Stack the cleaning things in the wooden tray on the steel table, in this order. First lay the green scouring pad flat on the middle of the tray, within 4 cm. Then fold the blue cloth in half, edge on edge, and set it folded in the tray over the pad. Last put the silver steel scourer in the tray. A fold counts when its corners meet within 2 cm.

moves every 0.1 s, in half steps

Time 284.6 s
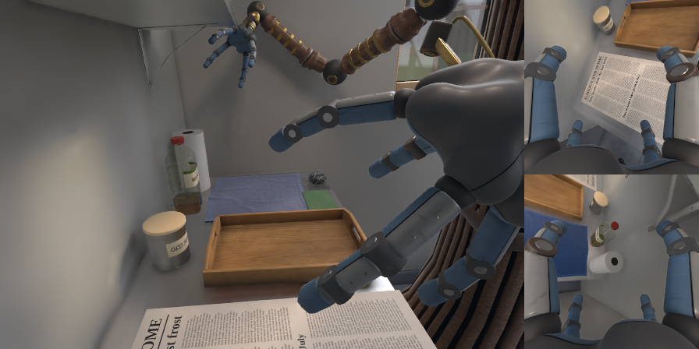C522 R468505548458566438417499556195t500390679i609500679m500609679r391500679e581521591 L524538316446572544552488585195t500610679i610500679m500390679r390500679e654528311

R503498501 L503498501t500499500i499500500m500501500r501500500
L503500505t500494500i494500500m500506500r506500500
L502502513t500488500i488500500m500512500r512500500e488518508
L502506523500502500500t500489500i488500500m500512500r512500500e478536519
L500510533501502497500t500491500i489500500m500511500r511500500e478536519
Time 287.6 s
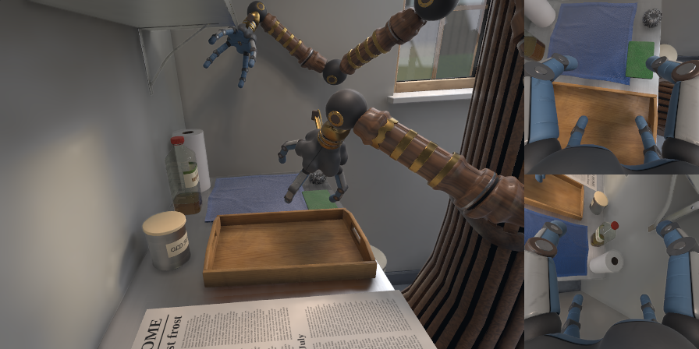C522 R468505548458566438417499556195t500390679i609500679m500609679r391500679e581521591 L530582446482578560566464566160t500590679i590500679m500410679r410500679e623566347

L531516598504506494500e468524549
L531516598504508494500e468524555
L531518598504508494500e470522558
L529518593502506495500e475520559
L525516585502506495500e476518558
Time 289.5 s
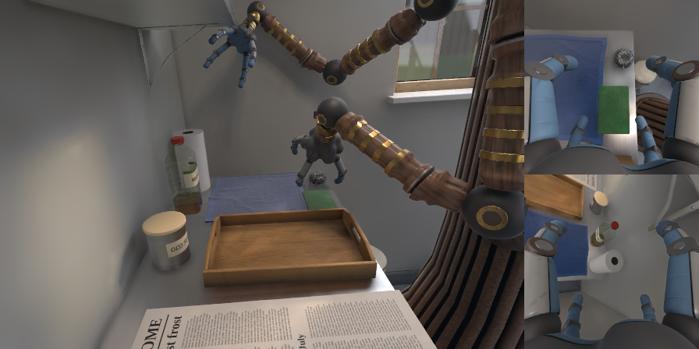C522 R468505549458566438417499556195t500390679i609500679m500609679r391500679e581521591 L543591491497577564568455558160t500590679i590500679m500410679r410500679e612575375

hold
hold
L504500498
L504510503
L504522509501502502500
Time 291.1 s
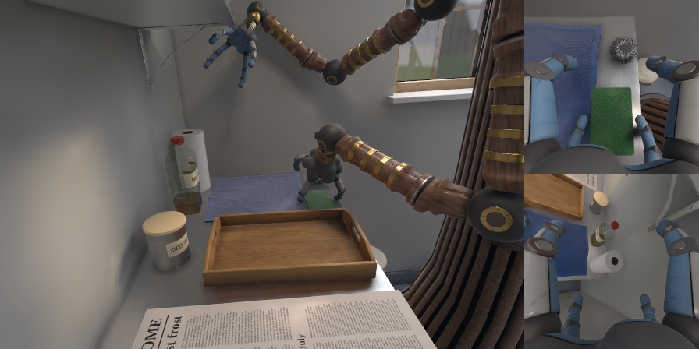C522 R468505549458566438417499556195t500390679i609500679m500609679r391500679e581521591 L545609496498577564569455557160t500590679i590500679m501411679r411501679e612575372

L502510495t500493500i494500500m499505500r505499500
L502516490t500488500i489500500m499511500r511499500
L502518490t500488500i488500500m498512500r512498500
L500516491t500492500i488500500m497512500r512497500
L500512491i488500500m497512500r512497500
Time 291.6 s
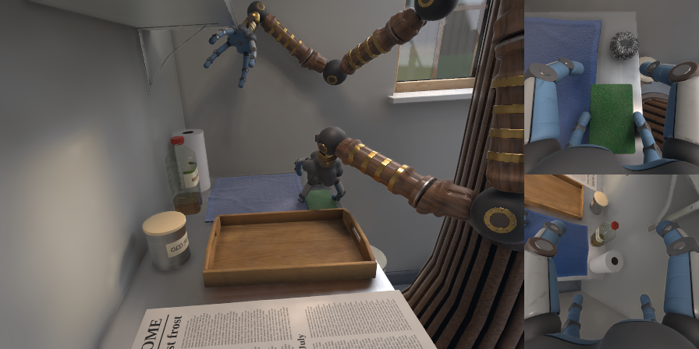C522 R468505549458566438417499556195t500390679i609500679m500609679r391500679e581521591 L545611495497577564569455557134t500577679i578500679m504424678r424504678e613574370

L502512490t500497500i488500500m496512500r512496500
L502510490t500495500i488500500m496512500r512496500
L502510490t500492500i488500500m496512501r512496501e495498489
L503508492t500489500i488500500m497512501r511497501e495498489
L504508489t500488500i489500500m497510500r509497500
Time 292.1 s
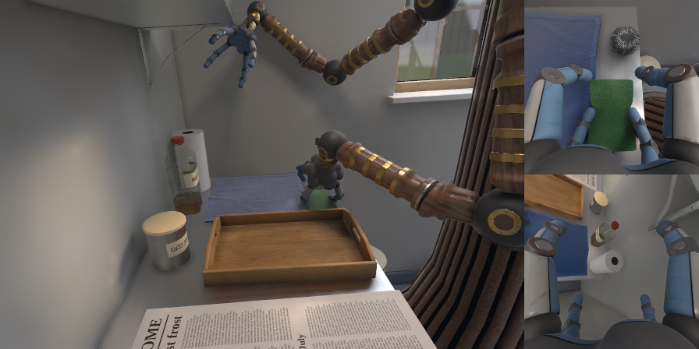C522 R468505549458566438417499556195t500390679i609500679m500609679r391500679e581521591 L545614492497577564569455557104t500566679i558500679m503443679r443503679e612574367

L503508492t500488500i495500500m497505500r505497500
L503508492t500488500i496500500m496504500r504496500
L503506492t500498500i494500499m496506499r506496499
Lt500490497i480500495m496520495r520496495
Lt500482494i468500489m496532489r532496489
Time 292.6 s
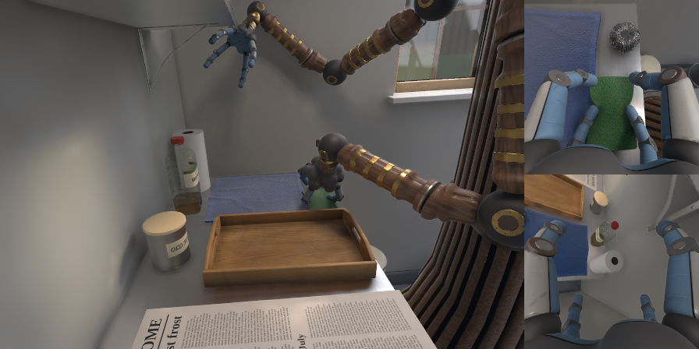C522 R468505549458566438417499556195t500390679i609500679m500609679r391500679e581521591 L545615491497576564569455557077t500552677i543500676m503455677r455504676e613573366

L501502497t500481494i472500489m496530489r530496489
Lt500505503i515500504m496486504r486496504
Lm496471509r470496509
Lm496464510r464496510
Lt500504501m495476504r475495504
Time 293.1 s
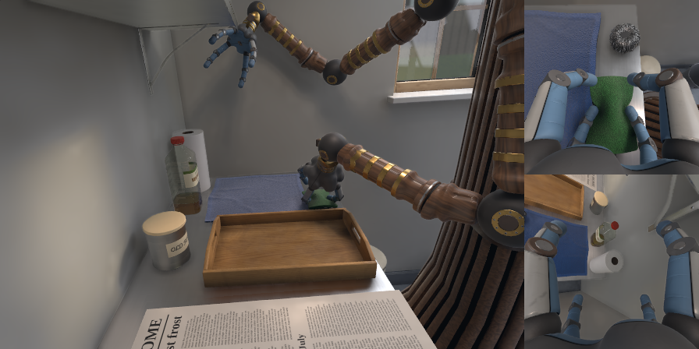C522 R468505549458566438417499555195t500390679i609500679m500609679r391500679e581521591 L545614492497576565569454556084t500552679i550500678m502448678r448503678e613573366

Lm495483503r483494503
Lm495485502
Lm494487502
Lr487494502
hold
Lm494489502r488494502
Lm498508501r508498501
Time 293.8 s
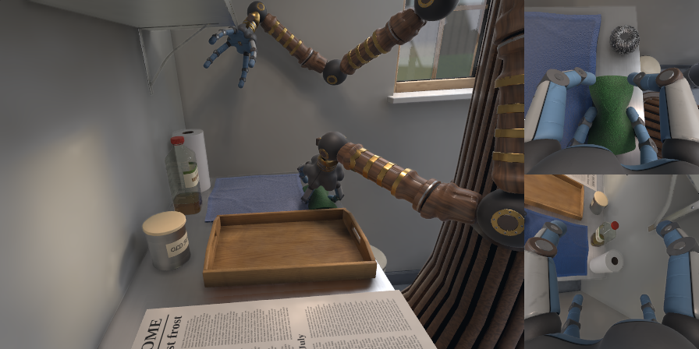C522 R468505549458566438417499556195t500390679i609500679m500609679r391500679e581521591 L545614492497576565569454556088t500552679i552500678m502445679r445502679e613573366

Lm498506502r506498502
hold
Lm498499502r500498502
Lm499497502r497499502
Lm500497502
Lr497500502
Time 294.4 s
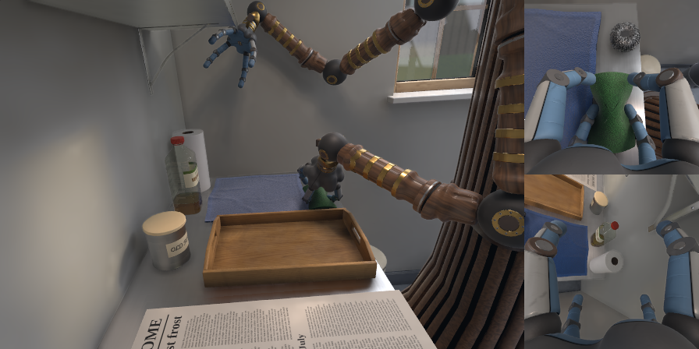C522 R468505548458566438417499555195t500390679i609500679m500609679r391500679e581521591 L545614491497577564569455557080t500552679i552500678m503453680r453503680e613573366

hold
hold
hold
L500502500
L496500500
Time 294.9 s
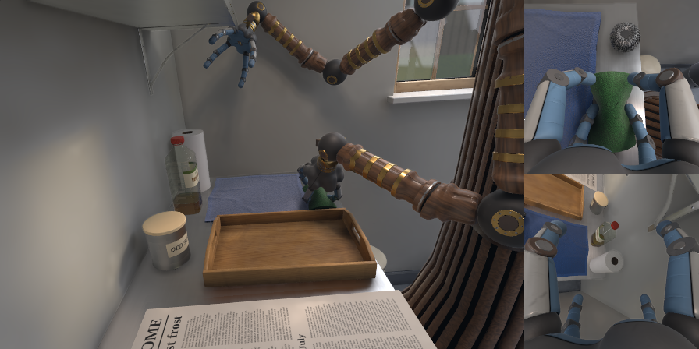C522 R468505549458566438417499556195t500390679i609500679m500609679r391500679e581521591 L545614491498577564569455557080t500552679i552500678m504453681r453504681e613573366

L493498499
L490498498m499500501r501498501
L490498498m498503501r504497501
L490498498m498504501r505497501
L490496498m498504501
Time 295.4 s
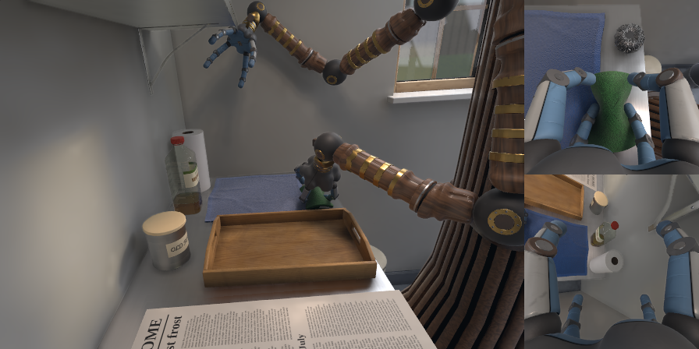C522 R468505549458566438417499556195t500390679i609500679m500609679r391500679e581521591 L542614491498576564569454557079t500552679i552500678m502454682r454503683e613574368

L492494497m500503500r503500500
L496490497m500502500r502500500
L499486498
L499480498
L499474498
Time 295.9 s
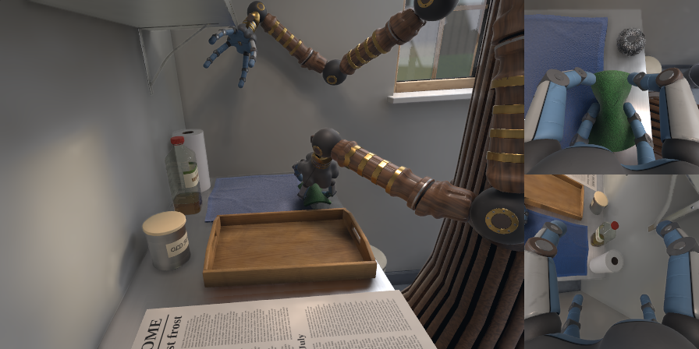C522 R468505549458566438417499555195t500390679i609500679m500609679r391500679e581521591 L541610491498576565569454557077t500552679i552500678m502456683r456503683e612574370

L499466498
L499460498
L499458498
L501460497e493502517
L501466497e491502513
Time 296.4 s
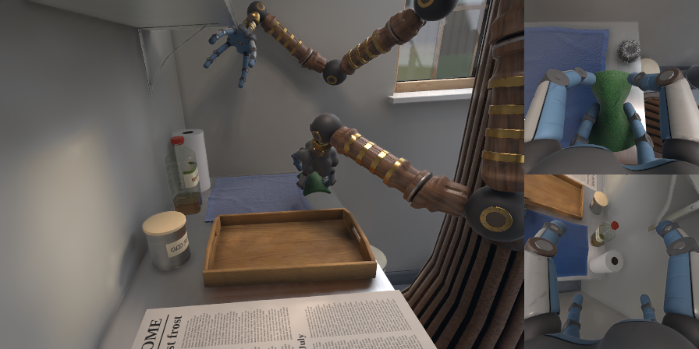C522 R468505549458566438417499556195t500390679i609500679m500609679r391500679e581521591 L540601491497576565569454557077t500552679i552500678m502456683r456503683e612575373

L504476498
L501486497
hold
hold
hold
L500498491500498500500
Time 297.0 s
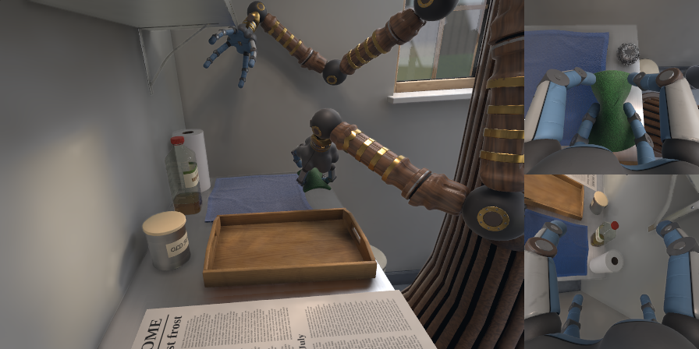C522 R468505549458566438417499556195t500390679i609500679m500609679r391500679e581521591 L540598491498576565569454557077t500552679i552500678m502456683r456503683e611575374

L497496484500492500500
L489492472500486500500
L484490461500480500500
L480488450500474500500
L475488443500468500500
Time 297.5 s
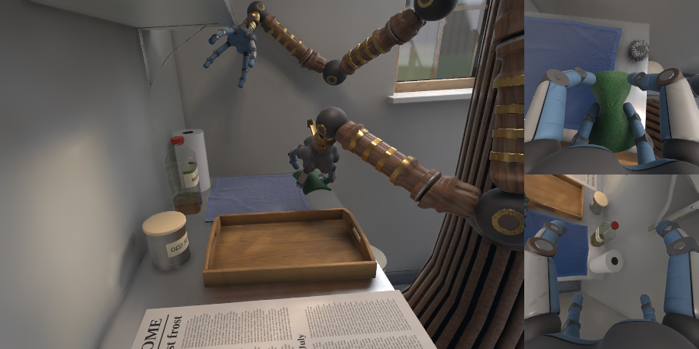C522 R468505549458566438417499555195t500390679i609500679m500609679r391500679e581521591 L536596483488577563559454567077t500552679i552500678m502456683r456503683e614574367

L473488438501464502500e521486455
L471490434501464502500e523484456
L472494431500464500500e528486465
L472498431500462500500e529490473
L471500434500462500500e529490477
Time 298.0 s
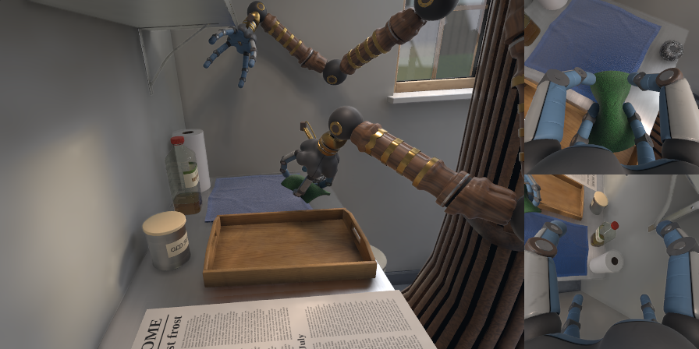C522 R468505548458566438417499555195t500390679i609500679m500609679r391500679e581521591 L527594465467576555533454583077t500552679i552500678m502456683r456503683e621570356

L471502434498464501500e528492484
L470502432499464503500e528492489
L472502431501464502500e530496493
L472504431500462500500e526496499
L473508433500462500500e524498504
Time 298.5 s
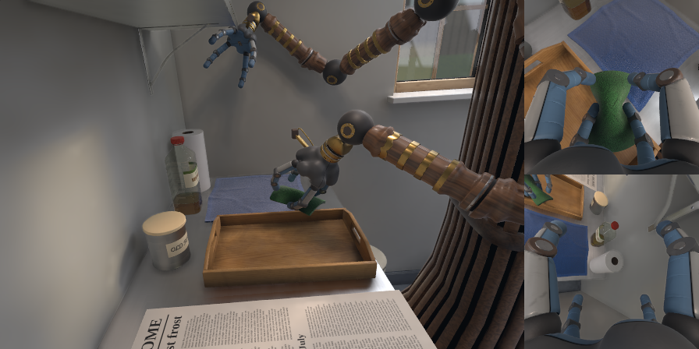C522 R468505548458566438417499555195t500390679i609500679m500609679r391500679e581521591 L519594448451576543506454589077t500552679i552500678m502456683r456503683e630567352

L472510431498464501500e524500509
L474514431498464501500e521502512
L475520432500464500500e518502514
L474524435500466500500e514502515
L477530442498472501500e510502513
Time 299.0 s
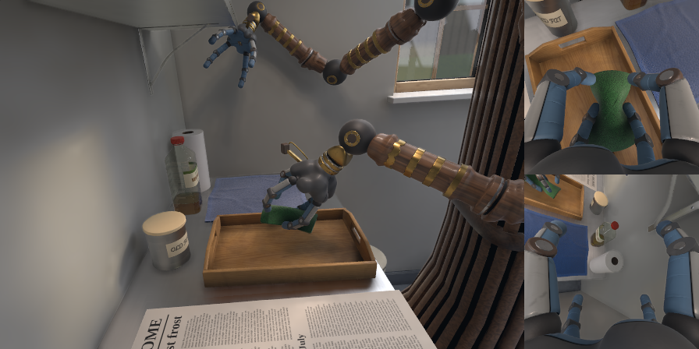C522 R468505548458566438417499555195t500390679i609500679m500609679r391500679e581521591 L510599428439577522473454584077t500552679i552500678m502456683r456503683e636567354

L481534451498478501500
L487536464498486501500
L492534473500492500500e512504516
L497528484500496500500e512506521
L500522491e509506518
